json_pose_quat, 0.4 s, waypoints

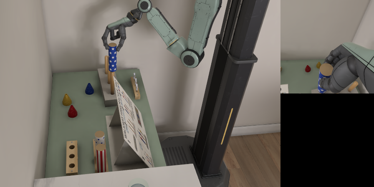R 481 -130 348, 21 41 -89, 89 -45 0, 35, tips 19 29 148, 31 82 150, 8 83 150, -13 51 67. Base. Camera 645 1286 1195, -17 -76 -63, -98 18 5
{"arm": {"position": [0.481, -0.130, 0.348], "rotation": [0.124, -0.826, -0.511, -0.201], "gripper": 0.035, "thumb": [0.019, 0.029, 0.148], "index": [0.031, 0.082, 0.150], "middle": [0.008, 0.083, 0.150], "ring": [-0.013, 0.051, 0.067]}, "base": [0.000, 0.000, 0.000]}

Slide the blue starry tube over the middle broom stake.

{"arm": {"position": [0.481, -0.131, 0.297], "gripper": 0.021, "thumb": [0.021, 0.038, 0.147], "index": [0.031, 0.078, 0.149], "middle": [0.008, 0.078, 0.148], "ring": [-0.013, 0.051, 0.068]}}
